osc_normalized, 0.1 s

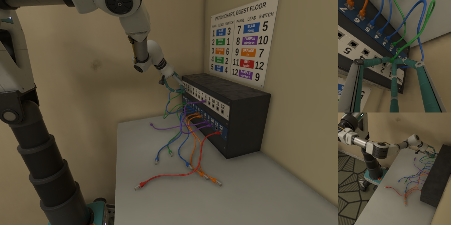R 688 155 1007, 57 28 -77, -37 93 7, 7, tips 0 -21 199, 4 1 200, -4 1 200. Base. Camera 395 -685 1262, 22 89 -40, 96 -27 -6

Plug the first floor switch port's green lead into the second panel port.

[0.009, 0.000, 0.000, 0.009, 0.014, -0.007, 0.85, 0.000, 0.000, 0.000, 0.000, 0.000, 0.000, 0.000, 0.000, 0.000, 0.000, 0.000, 0.000]
